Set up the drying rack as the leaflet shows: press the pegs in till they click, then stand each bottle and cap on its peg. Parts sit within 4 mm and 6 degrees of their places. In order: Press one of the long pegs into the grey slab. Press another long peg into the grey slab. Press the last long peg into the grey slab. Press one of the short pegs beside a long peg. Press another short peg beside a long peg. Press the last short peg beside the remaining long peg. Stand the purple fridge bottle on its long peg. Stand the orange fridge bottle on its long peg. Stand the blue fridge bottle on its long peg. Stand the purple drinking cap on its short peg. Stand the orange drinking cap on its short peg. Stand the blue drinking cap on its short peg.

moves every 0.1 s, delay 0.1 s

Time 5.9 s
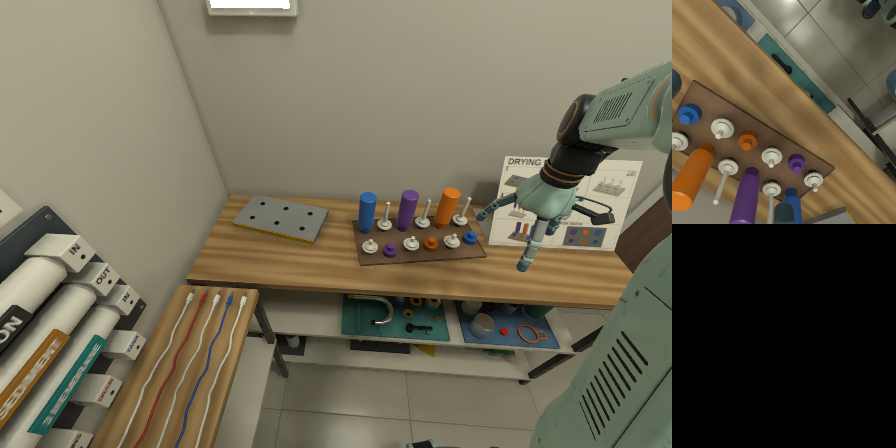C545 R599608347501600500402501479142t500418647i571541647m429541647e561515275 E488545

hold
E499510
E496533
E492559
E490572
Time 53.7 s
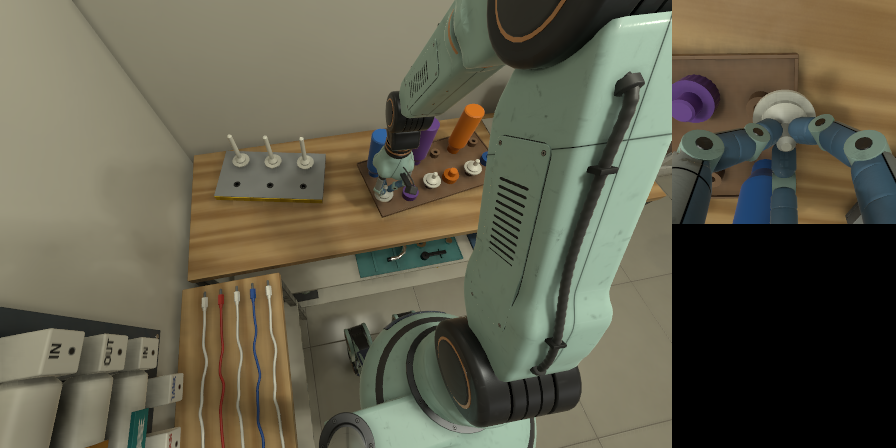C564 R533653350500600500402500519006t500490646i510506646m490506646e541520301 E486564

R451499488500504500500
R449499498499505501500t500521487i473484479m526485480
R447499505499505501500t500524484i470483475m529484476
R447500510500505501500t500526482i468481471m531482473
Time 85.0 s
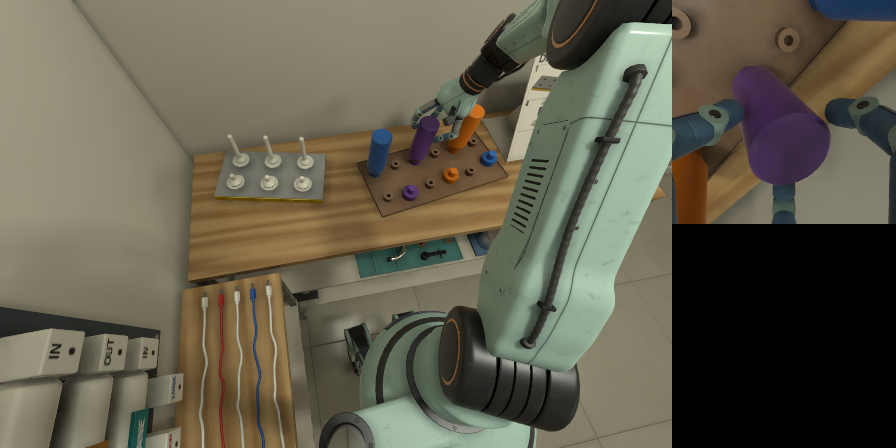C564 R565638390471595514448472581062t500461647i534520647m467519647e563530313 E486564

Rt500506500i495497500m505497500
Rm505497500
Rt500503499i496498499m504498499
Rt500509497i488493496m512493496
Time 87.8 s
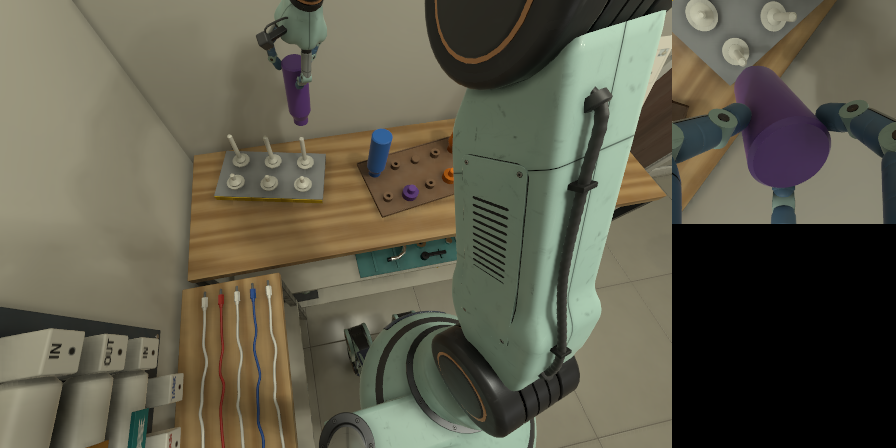C564 R477594387476595520470473592050t500466646i529516646m471516647e529520298 E486564

R445505497501504501500
R446505498500504501500
R446505498500504501500
R446505498501505501500
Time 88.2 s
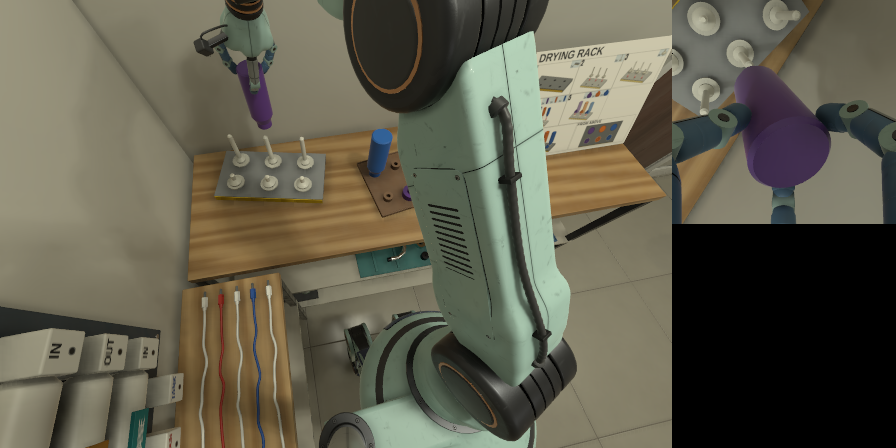C564 R452596386477595522476473593050t500466646i529517646m471516647e516528302 E486564

R448506498501505500500
R459510498
R473513499500501501500
R488509500
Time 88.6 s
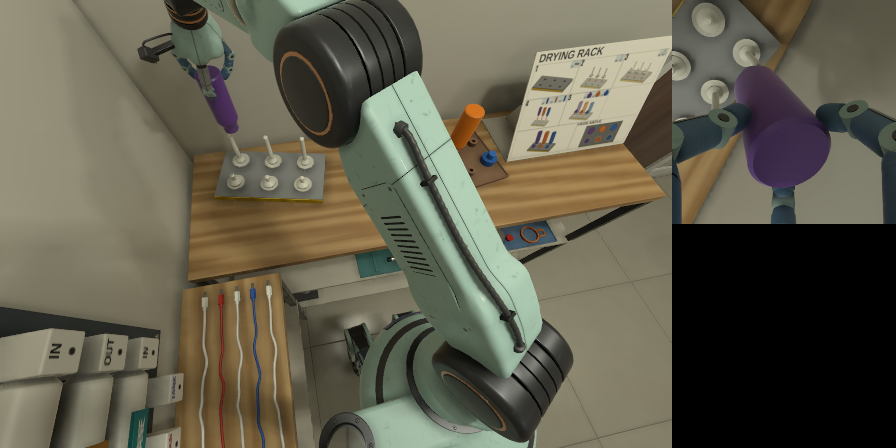C564 R431599386479595524482472594050t500466646i529517646m471516647e502542306 E486564

hold
hold
hold
R500511502499500498500
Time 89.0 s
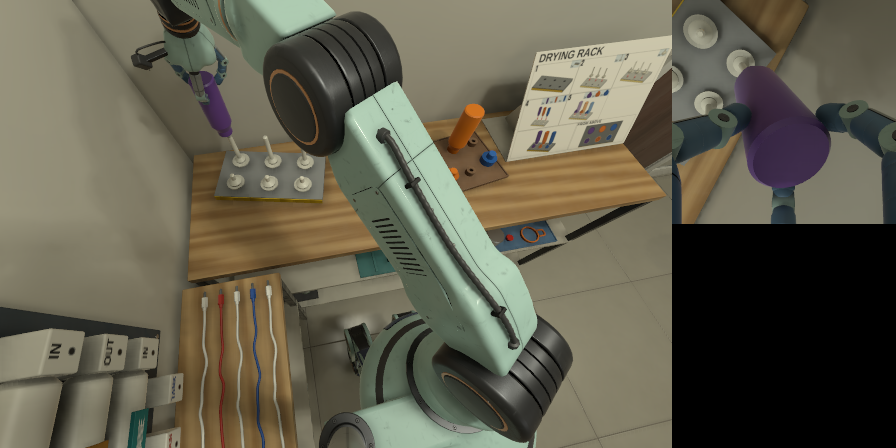C564 R428602386478595524483472595050t500466646i529517646m471516647e500545307 E486564

R500523504498500497500
R500533504
R500538502500500499500
R501540499
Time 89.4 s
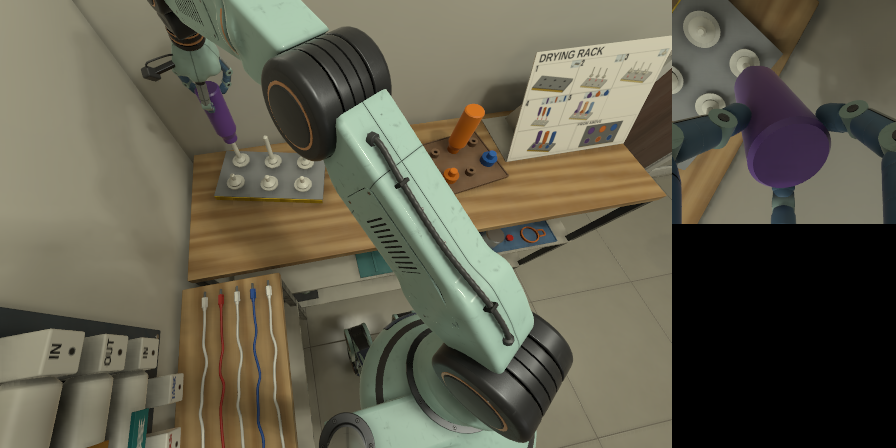C564 R428611387481596522482475595050t500466646i529517646m471516647e498549309 E486564

R500538499500500500500
R500530500
R500521500
R501514500
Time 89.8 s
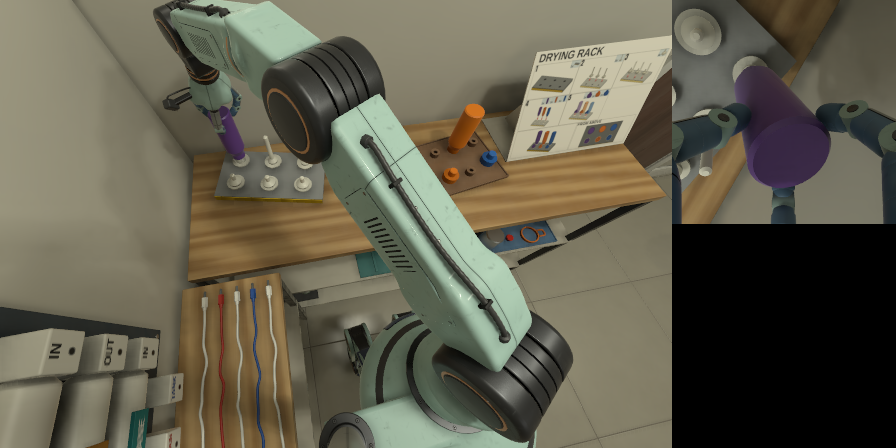C564 R428627387481596522482475595050t500466646i529517646m471516647e497552310 E486564

R501510500
R500505500
hold
hold
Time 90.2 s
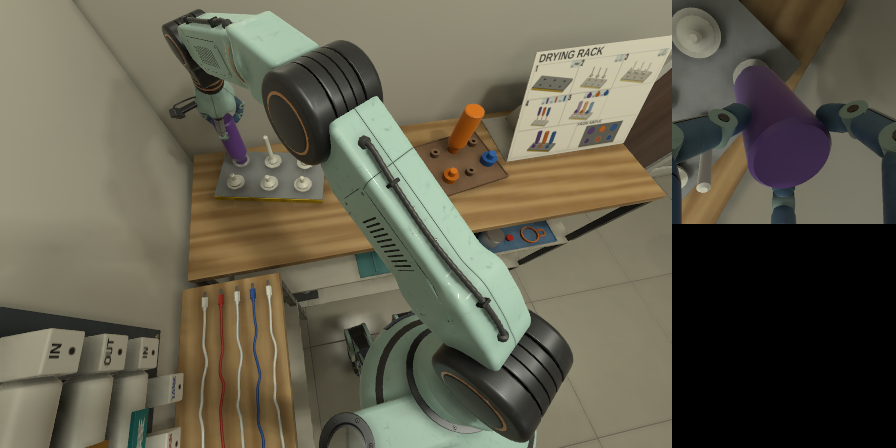C564 R428631387481596522482475595050t500466646i529517646m471516647e497553311 E486564

R500501500t500508498i490495497m511493496
R500500500t500499500i499500500m501500500
Rt500498500i502501500m498501500
R500499501t500496500i503502500m497502500
R500490501t500493500i506503500m493504500
R501480500t500493500i506503500m493504500
R508478500t500496500m495503500
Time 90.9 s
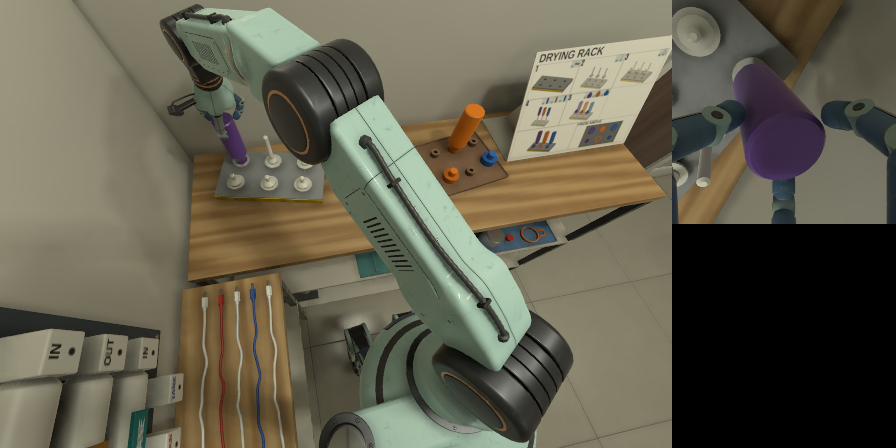C564 R428628387481596522482475595062t500460646i533519646m467519647e497553311 E486564

R518483502i502501500m498501500
R534490504
R547496505
R554499505499499499500
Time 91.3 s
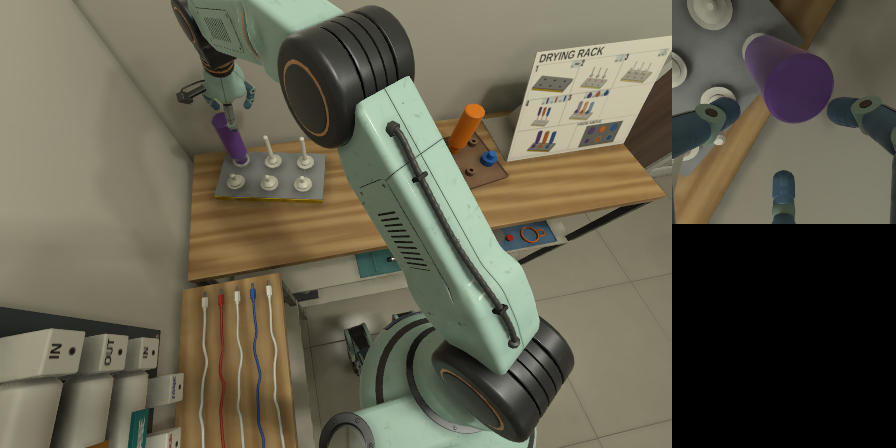C564 R439622388481596522482474595068t500458646i536521646m463521647e503544309 E486564

R555501505499497499500
R555501506498496498500
R554501506498496498500
R555501506498496498500
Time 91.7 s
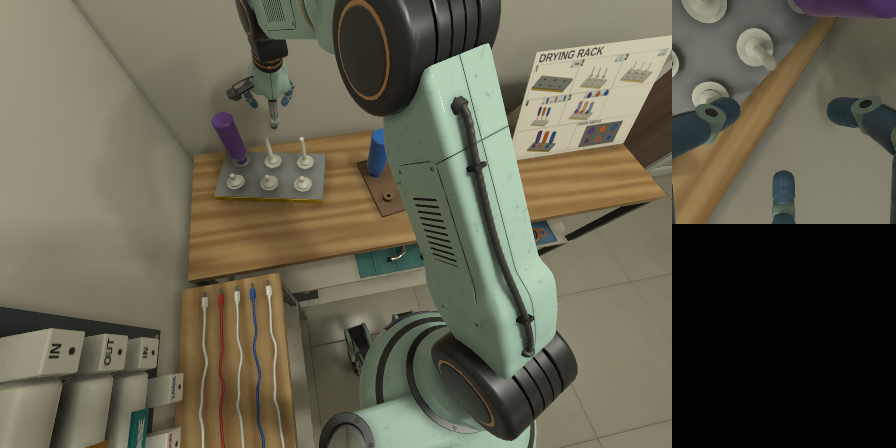C564 R463622390482596520477476594068t500458646i536521646m463521647e516534308 E486564

R555501505498496498500
R555501505499496498500
R555501506499496498500
R555501506498496498500
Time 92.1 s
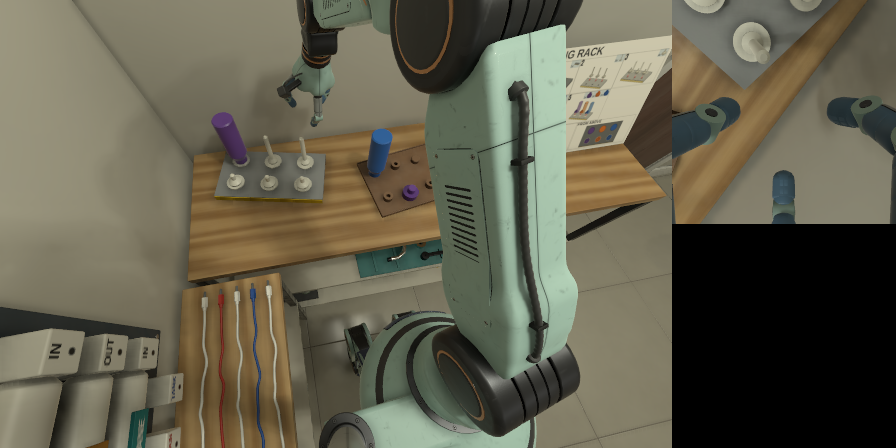C564 R488623392483597517471478593068t500458646i536521646m463521647e527528308 E486564

R554501506498496498500
R554502505498496497500
R554502505499496497500
R554501506499496498500
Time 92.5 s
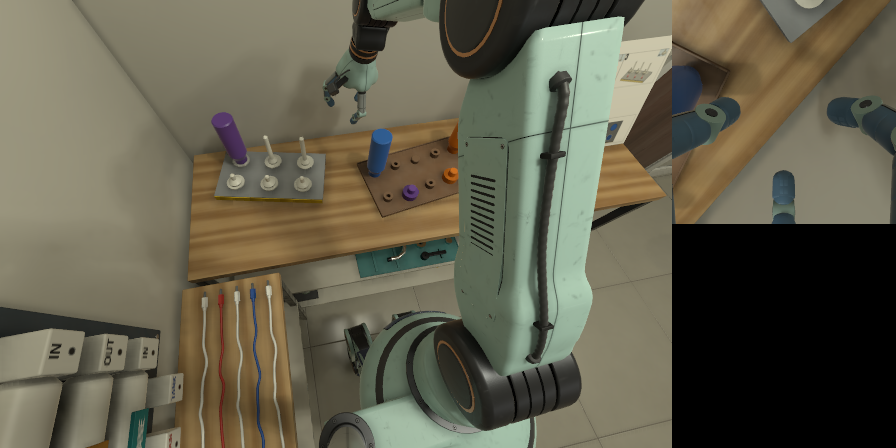C564 R512624394485598513464482592068t500458646i536521646m463521647e536526309 E486564

R555501506499496498500
R555501506499496498500
R554501505498496498500
R554502506498496498500
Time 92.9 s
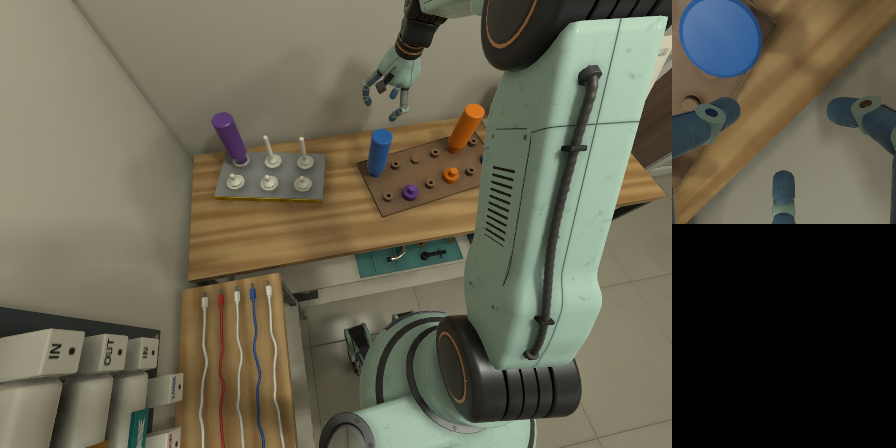C564 R537624397486598511458484589068t500458646i536521646m463521647e545527311 E486564

R554502506499496498500
R555501506499495498500
R554502505499496498500
R555502505499496497500
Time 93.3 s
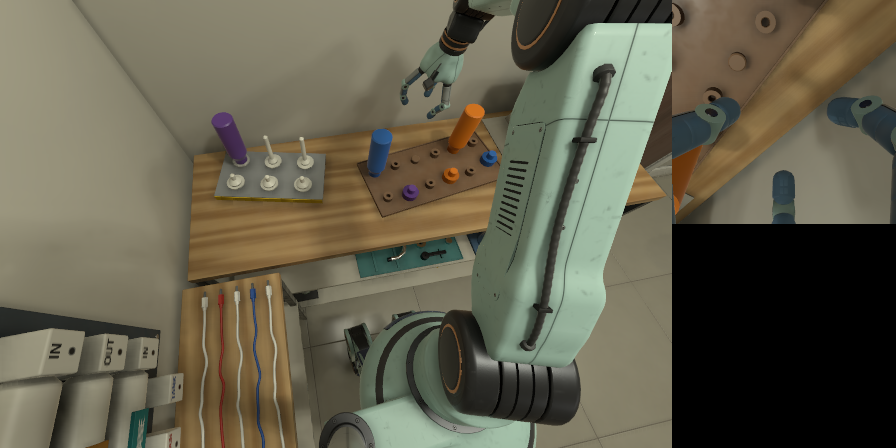C564 R561625399487599508451487586068t500458646i536521646m463521647e555530314 E486564

R555502506499496497500
R554501506499496498500
R553501505499496498500
R545502504499497498500
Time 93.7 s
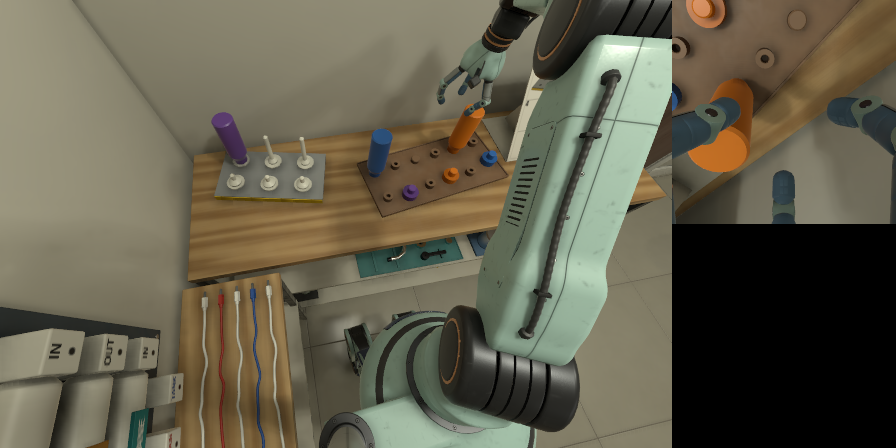C564 R585625401490599505446490583068t500458646i536521646m463521647e566536318 E486564

R535502503
R518501502
R506500501
hold
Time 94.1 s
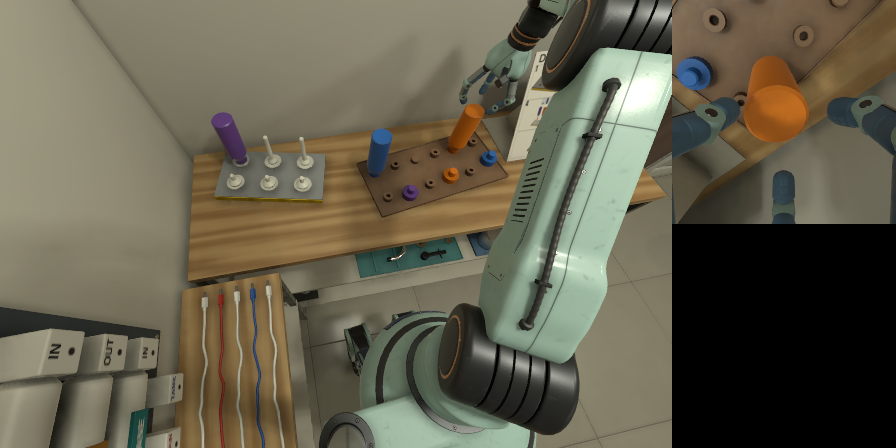C564 R597626402491600504444492582068t500458646i536521646m463521647e573542321 E486564

R499500500500500500500
R500501500
R501508499
R501516498
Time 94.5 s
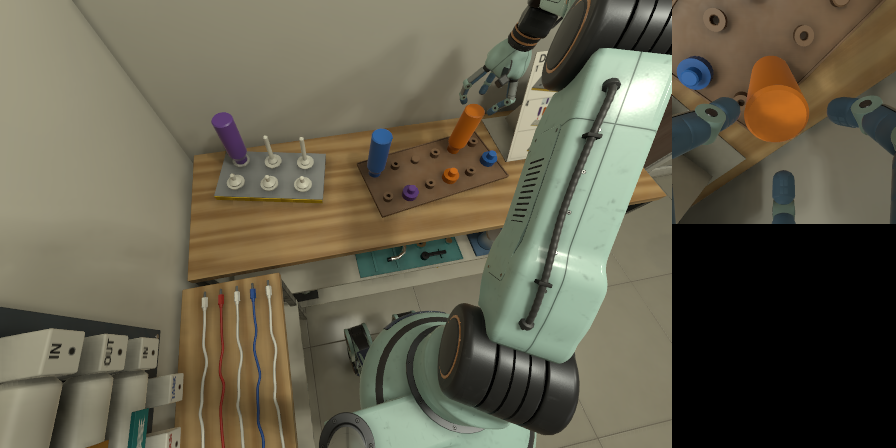C564 R598626402491600504444492582068t500458646i536521646m463521647e573542321 E486564

R500521499
R500523500
R500519500
R500512500
